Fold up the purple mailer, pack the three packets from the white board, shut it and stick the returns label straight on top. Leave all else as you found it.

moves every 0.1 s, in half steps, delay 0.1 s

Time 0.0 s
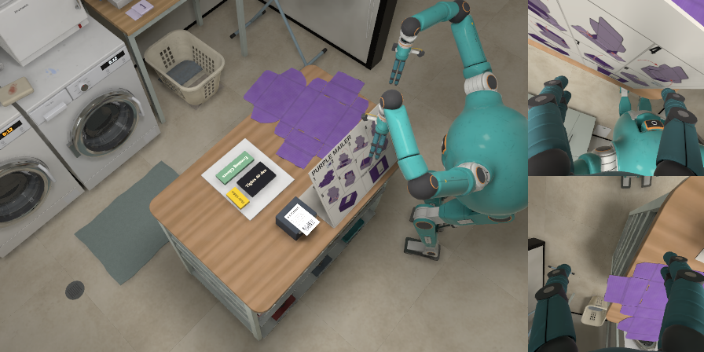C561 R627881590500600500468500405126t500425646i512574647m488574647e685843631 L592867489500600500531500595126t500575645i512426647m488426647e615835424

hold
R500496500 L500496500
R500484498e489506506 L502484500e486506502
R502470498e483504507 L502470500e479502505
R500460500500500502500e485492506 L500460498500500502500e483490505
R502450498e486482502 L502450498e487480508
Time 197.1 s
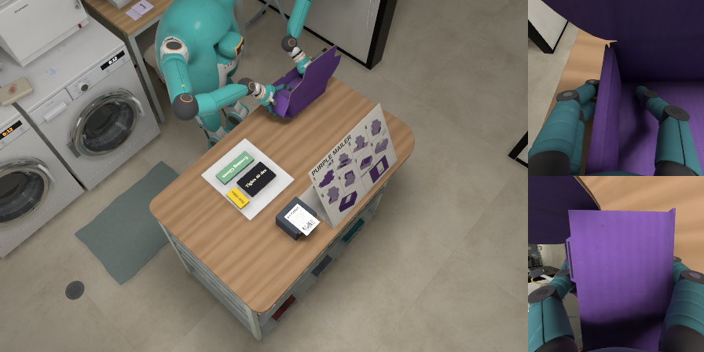C561 R505898562566571524451565443100t500441646i512558647m488559647e415829502 L546918601560564452437501423032t500538649i512487647m488490646e529844691

L497512495510504502500t500511499
L499514496514504504500
Rm500497500 L496516497516502504500
L494518497516502502500
Rm500496500 L494520497518502501500
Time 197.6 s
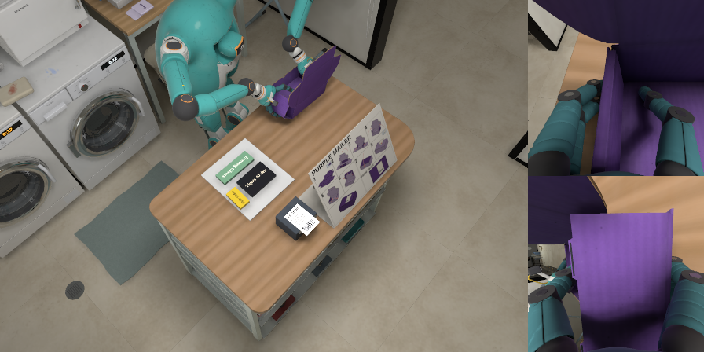C561 R505898562566571524451566443101t500441646i512559646m488559647e415829502 L547917601559569458437507422034t500542648i512490646m488493645e530842688

L492522497520500501500t500508500
Ri500496501m500495501 L492524497522500499500t500510499
L492528497522500499500
Rm500494501 L492530499525498498500
Rm500493501 L492528499520500499500
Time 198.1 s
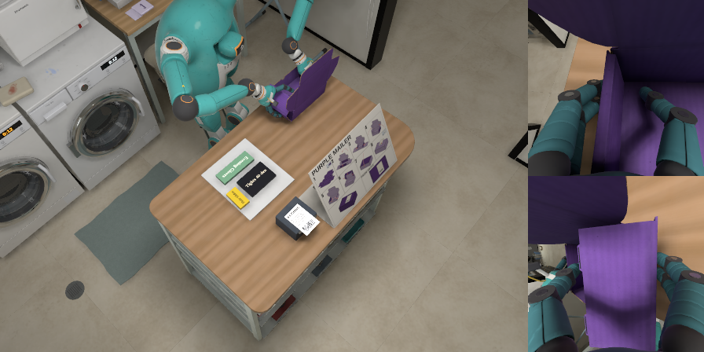C561 R505898562566571524451566443102t500441646i512559647m488561646e415830502 L547918600560573467439516423034t500543646i512491646m488493645e530839683

Rm500493501 Lt500508500
Ri500498500m500493500
Ri500500499
Ri500501500
Ri500500499
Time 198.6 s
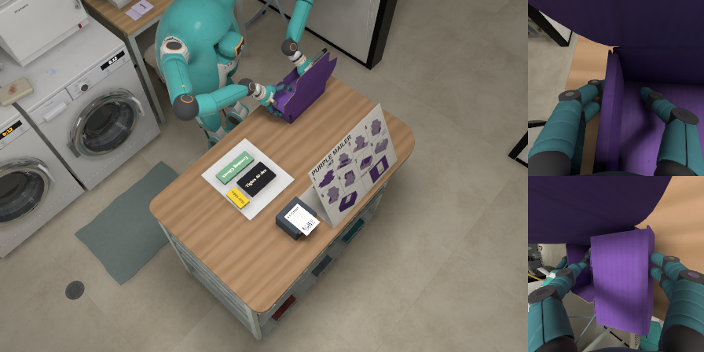C561 R505898562566571524451566443099t500441646i512556647m488558646e415830502 L547918600561574470439519423033t500542646i512491646m488493645e530838680

R500500500500502500500t500509500i500491500m500498501
R500500502500504498500t500512500i500488500m500499501
R500502500501506496500t500511500i500488500
R500502498501504494500t500507500i500502500m500499500
R501502496501502494500t500504500m500501500
R499504494501502496500t500504500
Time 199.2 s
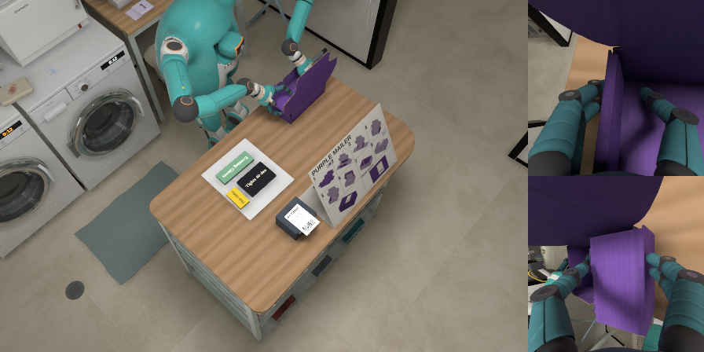C561 R505898562569569522451567444084t500452646i512550647m488557647e415832501 L547918600561574470439519423033t500542646i512491646m488493645e530838680

R501504494503504496500t500505500
R501504494503504496500t500505500
R501506496499502496500t500505500m500501500
R503506496498502498500
R503506496498502498500
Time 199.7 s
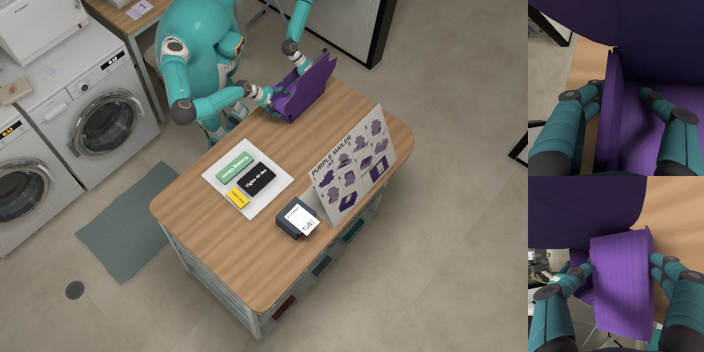C561 R504899561572566521452569446081t500458646i512555646m488559647e413835500 L547918600561574470439519423034t500543646i512491646m488493645e530838679

R503506494496504499500
R503506496494504501500
R503506496491502503500t500501500
R503506496491502505500t500496500i500494501m500495501
R505506497489502504500t500508499i500484501m500485502
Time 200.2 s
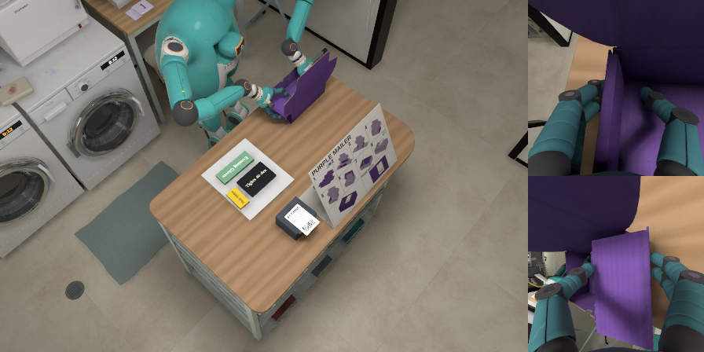C561 R505900560572568516450566444080t500460646i512555646m488560647e414836500 L547918600561574470439519423034t500543646i512491646m488493645e530838679

R505506497489502504500t500520496i500475500m500476501
R503506496489502504500t500523495i500476499m500478500
R504504499483504503500t500526492i500473495m500474496
R508502503475508504500t500523492i500474494m500474494e552488520
R509500505469508505500t500518494i500478494m500478494
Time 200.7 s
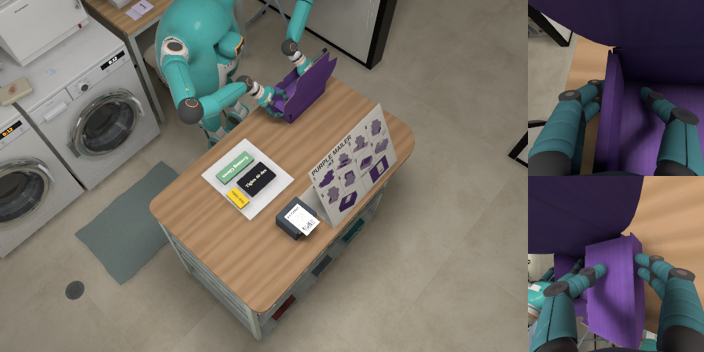C561 R505902559569572505446557438036t500481641i512531646m488537648e420835502 L547918600561574470439519423034t500543646i512491646m488493645e530838679

R511498506467508505500t500507500i500488498m500487497
R511498506465508503500t500498504i500496501m500494500
R513498506465508503500t500492506i500499502m500499501
R516506504469508503500t500492505i500500501m500500501
R516516500472506500500t500494503i500501500m500501500
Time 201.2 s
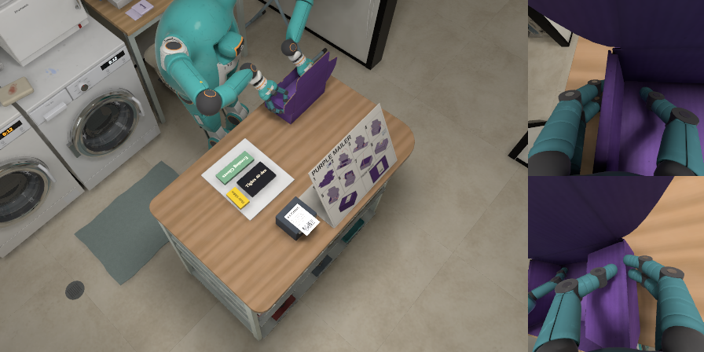C561 R506902559565573477438533429013t500492640i512518645m488525645e437833511 L547918600561574471439520423034t500543646i512491646m488493645e530838679

R515526496476504500500t500495502i500501500m500501500e547510536
R515532492479502505500t500495501i500502501
R518534491482500511500t500496502i500503503m500502501
R520528491481500515500t500497501i500500501
R513520492486500514500t500498501 L493524503510502500500
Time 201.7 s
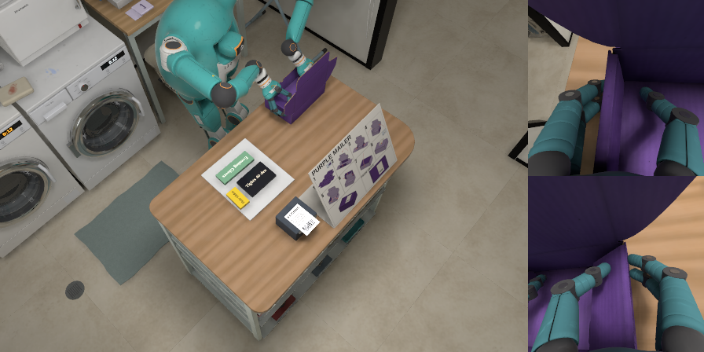C561 R509907558561568459435514426025t500483644i512524646m488527646e449835520 L547918600561573470439519423034t500543646i512491646m488493645e530839679

hold
Rt500499501
Ri500498500m500501500
Rt500499501
R503510496499500504500t500506498i500493498m500496499
R501516494497500508500t500512496i500488497m500491498
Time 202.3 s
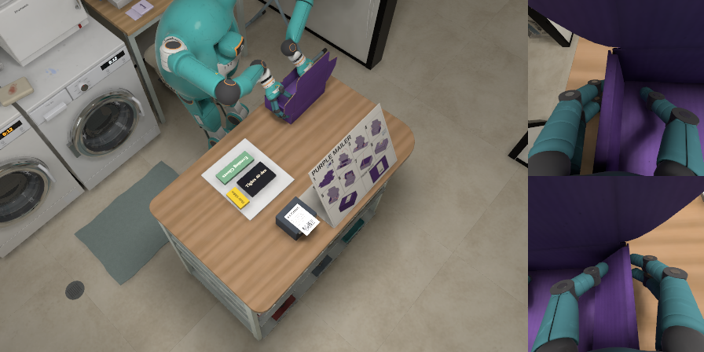C561 R511909557557569455434506425030t500481645i512526647m488529647e452835523 L547918600561573471440520423034t500543646i512491646m488493645e530839679

R497520491495500509500t500512495m500491498
R497520493492502511500t500511496i500488497m500492498
R499518496494502513500t500510496i500488497m500493499
R499516496494500513500t500509497i500488497m500494499
R497520495494500513500
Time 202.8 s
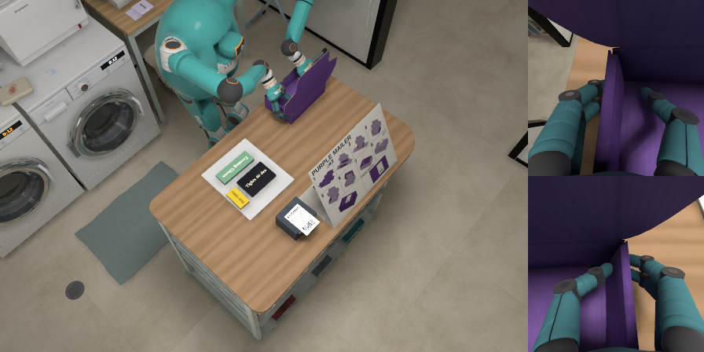C561 R510912556551570451433497426016t500488643i512521645m488521645e454835525 L547918600561573471440520423034t500543646i512491646m488493645e530838679

R495526493494500513500t500507498i500490498m500498500
R495526493496500512500t500504499i500492498m500499500
Rt500503500i500493499m500499500
R493526491t500501500i500494499m500501500
R493524491t500501501i500494499
